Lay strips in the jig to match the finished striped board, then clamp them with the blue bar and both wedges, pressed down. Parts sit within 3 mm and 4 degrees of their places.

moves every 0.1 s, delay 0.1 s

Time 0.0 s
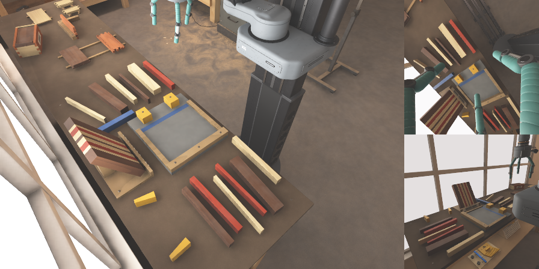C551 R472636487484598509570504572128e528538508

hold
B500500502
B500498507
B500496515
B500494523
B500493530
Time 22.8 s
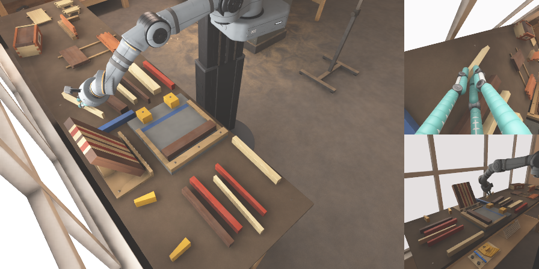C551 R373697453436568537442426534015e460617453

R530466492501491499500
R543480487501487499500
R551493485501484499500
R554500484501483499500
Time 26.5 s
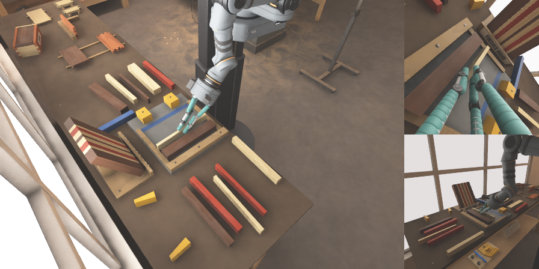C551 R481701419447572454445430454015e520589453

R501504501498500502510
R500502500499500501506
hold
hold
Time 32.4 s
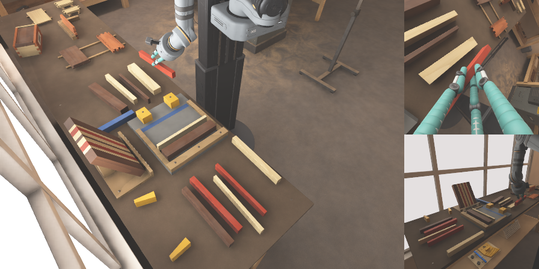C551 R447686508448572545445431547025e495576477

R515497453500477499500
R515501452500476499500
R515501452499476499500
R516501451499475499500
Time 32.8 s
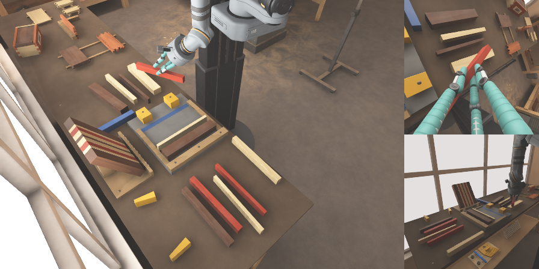C551 R453685488436573526432431525025e507572472

R516501451499475499500e514499492
R516502451500475499500
R515502451500476499500
R516501451500475499500
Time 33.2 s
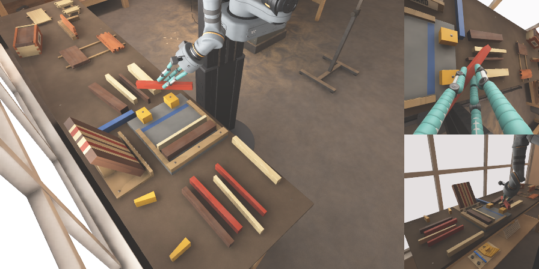C551 R460685467432574501426432499025e514572468

R517501452499475499500
R517501452499475498500
R517502451499475498500
R517502451500475499500
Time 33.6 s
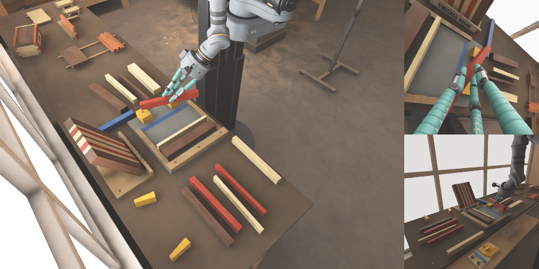C551 R469686443439575474431434470025e518572465

R516503454500477499500
R513510463499481499500
R509518473499486499500
R504519486499493500500
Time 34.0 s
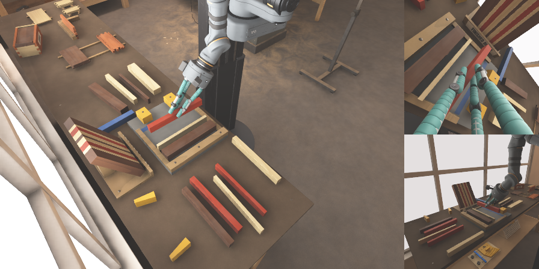C551 R475690427450576458442434452025e517576461

R500515496
R500510500500499500500
R500505501
R500503501
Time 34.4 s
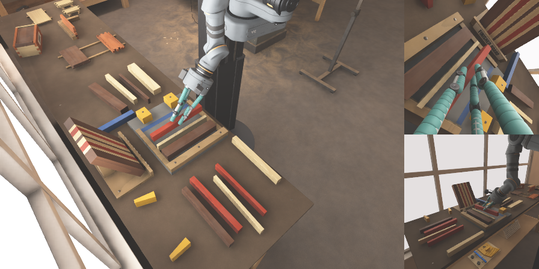C551 R476695426450575456443434451025e515580460

hold
hold
hold
R500505500500501499500
R500510500501501499500
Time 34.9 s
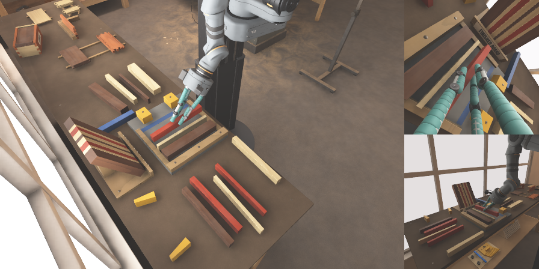C551 R476696426451575457443434451025e515581460

R500510500
R500508500
R499505499
R498504499
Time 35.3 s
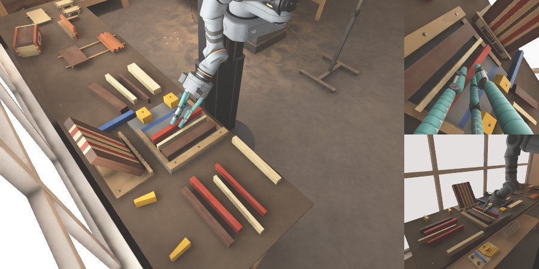C551 R476700426451576458442435450025e514585458

R498504499499500501500
R500505500497500503500
R500504500497500503500
R500503500499500502510
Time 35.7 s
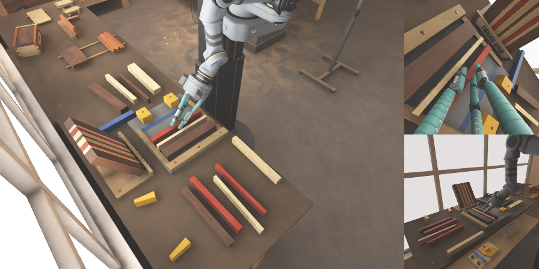C551 R475702426449574456443433452025e513588459

R500502499500500501505
hold
hold
R500500501
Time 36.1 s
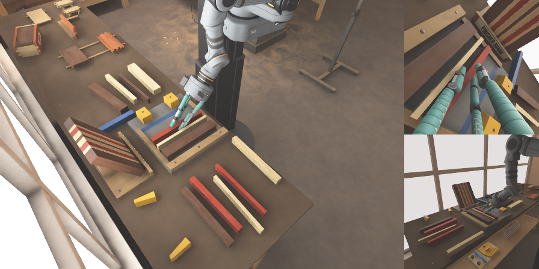C551 R475702426448573455445431453030e514590459

hold
hold
hold
R500487500
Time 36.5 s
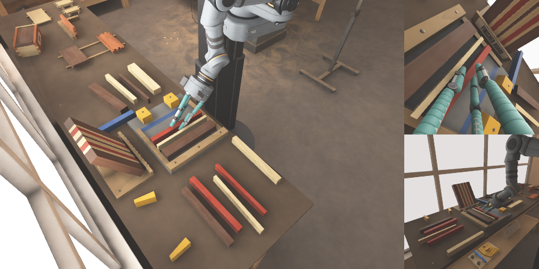C551 R475702426448573455445431453030e514590459

R498474502500501500505
R490469509500506500500
R479474518500512500500
R468484527500519501500
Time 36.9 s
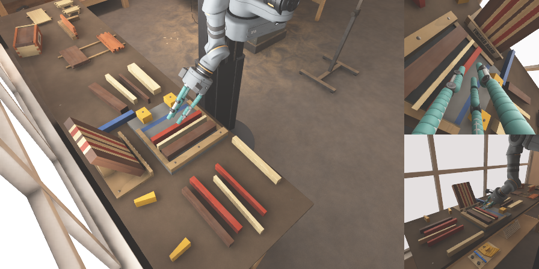C551 R472692428445573458442431456035e516581461

R462495532500523501500
R460500535500524501500
R459501536500524501500
R460501536500525501500e482503495
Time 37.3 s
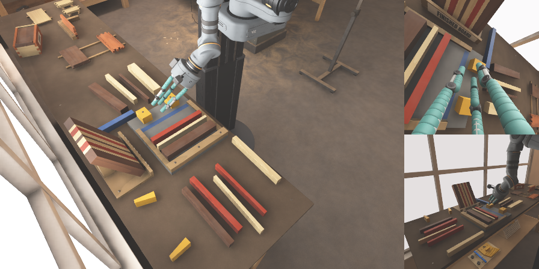C551 R456690442434572478432431477035e513578463

R460500536501525501500
R459500536501525501500
R460500535500524501500
R461500536500525501500
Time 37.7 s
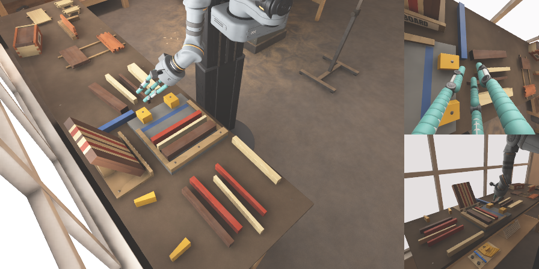C551 R438690457430571504429430503035e505579462

R462501536501524501500
R461501535501524501500
R461500535500525501500
R461500536500525501500
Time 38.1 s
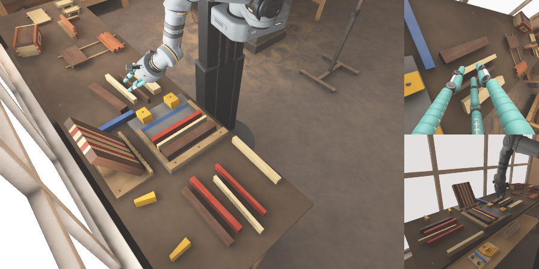C551 R421690472435571529435429527035e492583460

R463501535500523501500
R469508530500520501500
R477514522500515501500
R487517513500509500500
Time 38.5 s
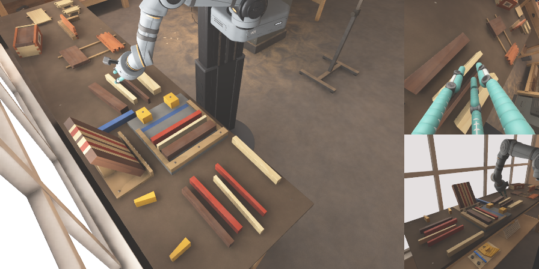C551 R406692486447570548448428546035e476588461

R496514505
R500509501500501501500
R501505500
R500503499
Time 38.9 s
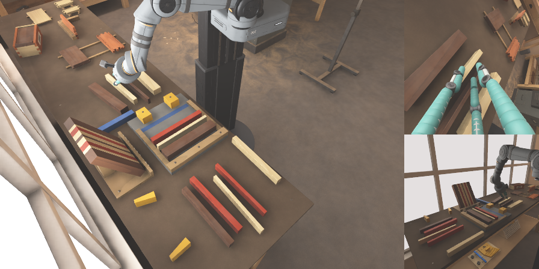C551 R404697488450570552451428549035e470595461

hold
hold
hold
R500510500
R499520501499499500500
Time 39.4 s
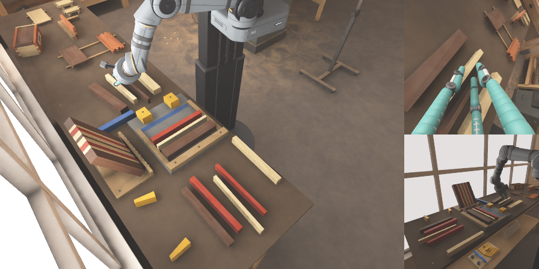C551 R404698488450570551451428549035e470596461

R499521501
R499515500
R500510500
R500506500
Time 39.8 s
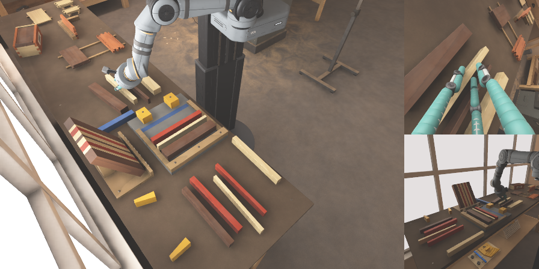C551 R404706488449570551450429549035e469603461

R500502500
hold
hold
R500500500500500500486
hold
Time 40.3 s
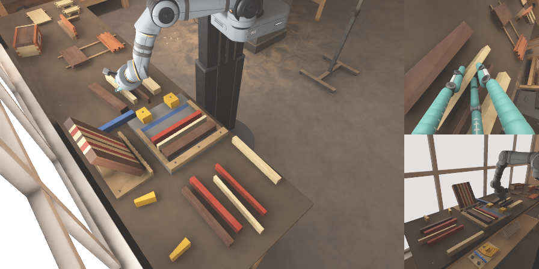C551 R404707488449570550450429549035e468604461

hold
hold
hold
hold
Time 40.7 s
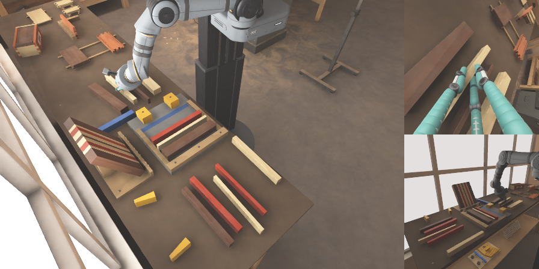C551 R404707488449570550450429549025e468604461

R500493500
R500480500500500500507
R502466499500499500500
R504456498500498500500
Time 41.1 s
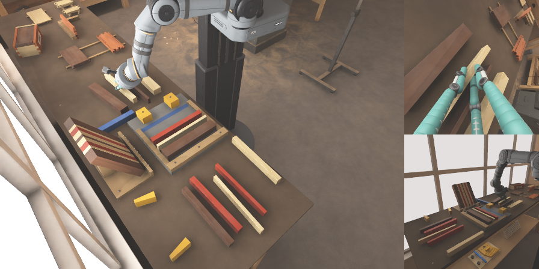C551 R404703488449570550450429549024e469600461

R509456492500494500500
R518465484501488500500
R528479476501482500500
R533492472501479499500
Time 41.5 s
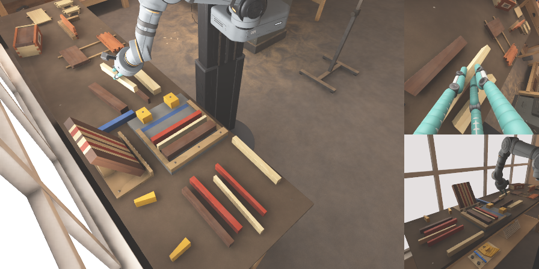C551 R408687485444570544445429544024e478584462

R536499470500477499500
R535501470500477499500
R535501469500476498500
R535501469501476498500
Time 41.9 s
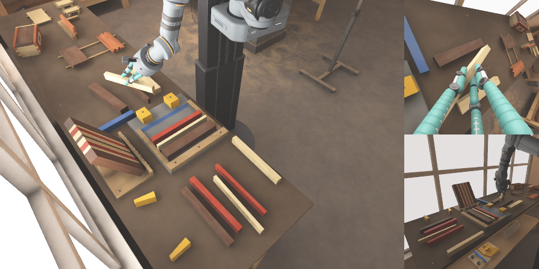C551 R423685472433571523433429523024e494578463

R535501469500476499500e523493506
R535501469500477499500e521493506
R536501469500476498500e519494507
R536501469500476499500
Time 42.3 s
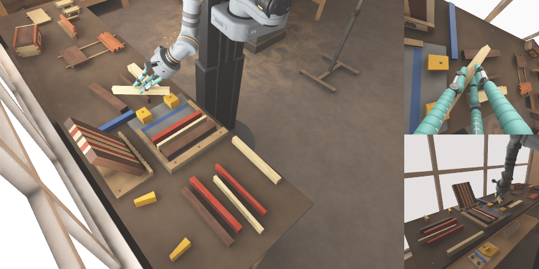C551 R440685457431572496428431495024e507575467

R536501470500476499500
R536501469500476498500
R536502469500476498500
R536502469500476499500
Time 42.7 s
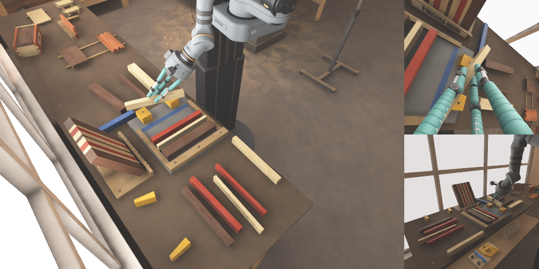C551 R456686444438573473433432470024e513573469

R531506473499479499500
R523515480499484499500
R513520488500490499500
R505518495
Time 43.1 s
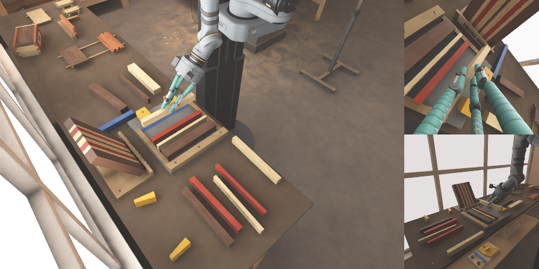C551 R468689435447574458442433455024e512575469

R501512499500499500500
R500507500
hold
R499501500
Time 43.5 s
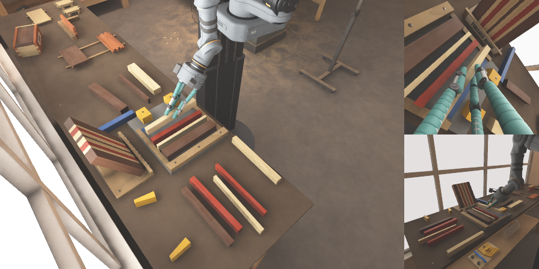C551 R469695434449574456443433452024e510581468

hold
hold
hold
R500505500
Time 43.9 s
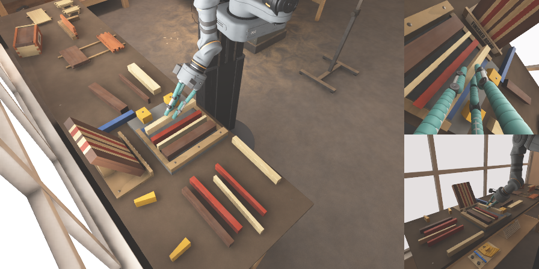C551 R469695434449574456443433452024e510581468

R501511500
R500512500
R500509500
R499505500
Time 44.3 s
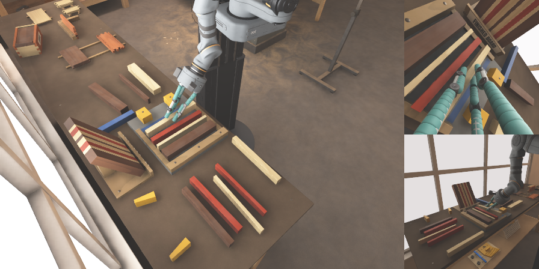C551 R469699434449574456443433452024e508586467

R498503499
R499504499499500502500
R500506500497500503500
R501505501497500503500
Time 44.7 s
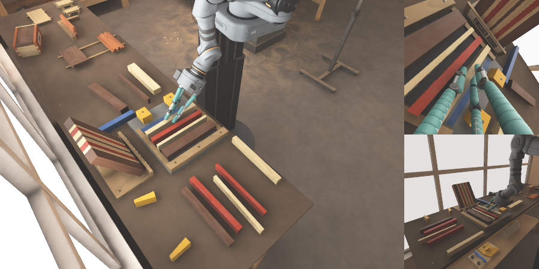C551 R469701433448573455445431453025e508588467

R500503500498500502510
R500502500500500501506
hold
R500500500
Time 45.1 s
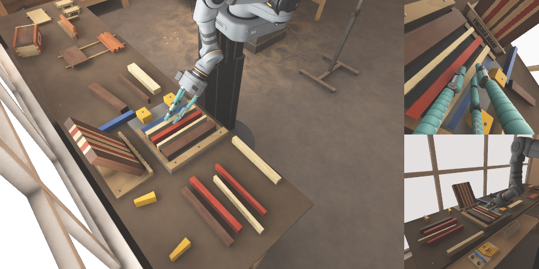C551 R469702433446570453446429455031e508592468

hold
hold
R500487500
R498474502500501500495
R493470509500506500500
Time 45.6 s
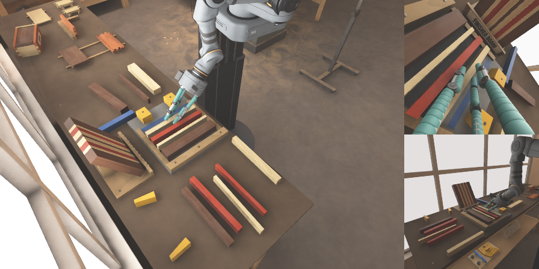C551 R469700433446570453446429455031e508589468

R485474517500512500500
R478484524500519500500
R473495529500523500500
R471501531500525500500
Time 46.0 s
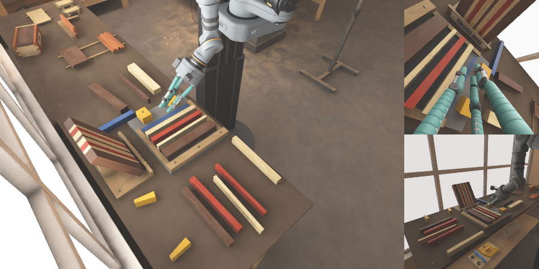C551 R463690440439570463440429464026e512579469

R471502532500525500500
R472501532500525500500
R472501532500525500500
R472502532501525500500
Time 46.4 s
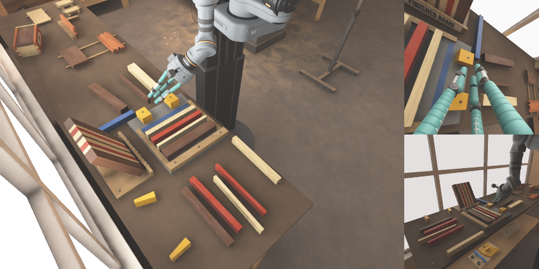C551 R450690453430570486431429488026e510580467

R472502532501525500500
R473502531501525500500
R473501532500525501500
R473501532500524501500
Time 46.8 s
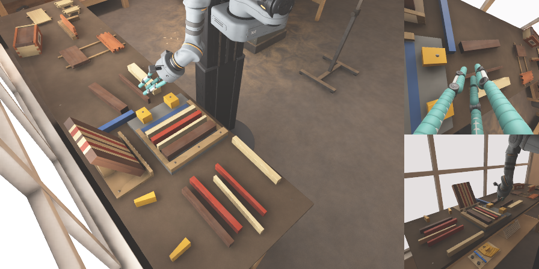C551 R438691467430571513431429514026e504581464

R474501532500524500500
R474501532500525500500
R475503530500524500500
R479509526500520500500
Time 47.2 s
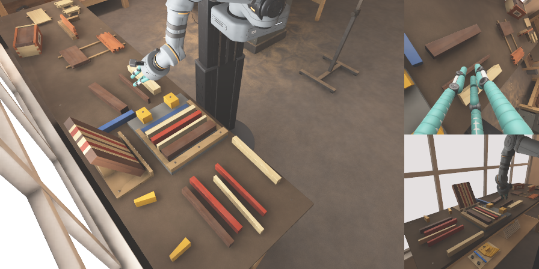C551 R427691480439570537440429537026e492584461

R485515520500515500500
R492517512500509500500
R497515504
R499509500
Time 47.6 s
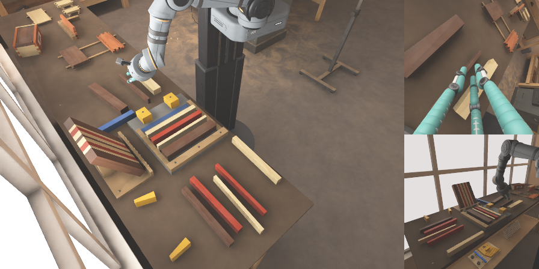C551 R419697489450571550450429550026e480592461

R500505499
hold
hold
hold
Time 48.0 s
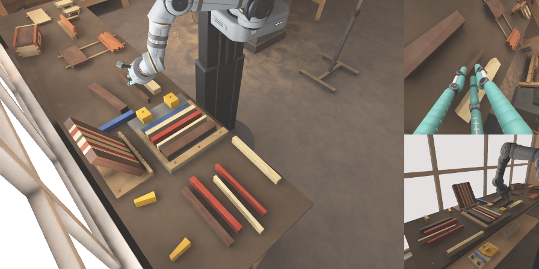C551 R419699489450570550451429550026e480594461

hold
R500509501
R500518501501500500500
R500518500
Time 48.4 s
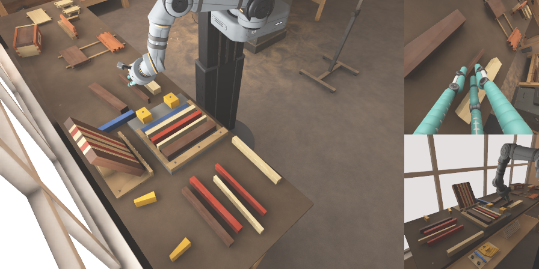C551 R419702490450571550450429550026e479595461

R500513499
R500508500
R500504500
hold
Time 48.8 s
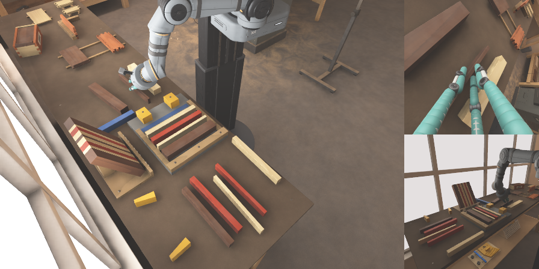C551 R419707489450570551451429549026e478601460

R500501500
hold
hold
R500500500500500499486
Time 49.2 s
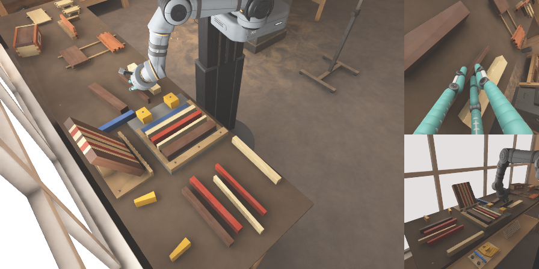C551 R419707489450570551451429550026e478601460

hold
R500500500500500500500
hold
hold
